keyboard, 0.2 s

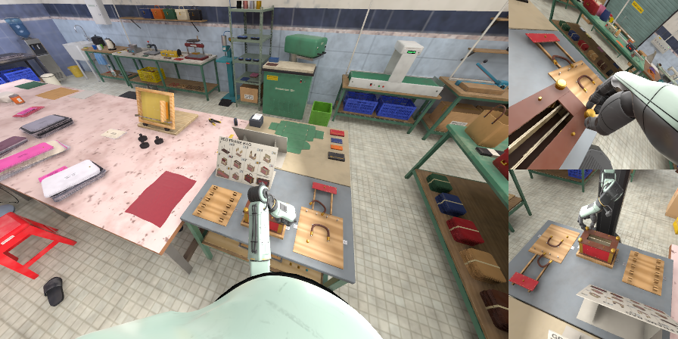R 143 783 410, 1 100 0, 100 -1 -8, 17, tips 18 37 149, 31 73 150, 7 73 149, -14 52 67. Base. Head 23 46. Camera 940, 0 72 70, 100 0 0

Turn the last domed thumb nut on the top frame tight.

> q8 thumb 0 -2 0 index 0 1 0 middle 0 1 0
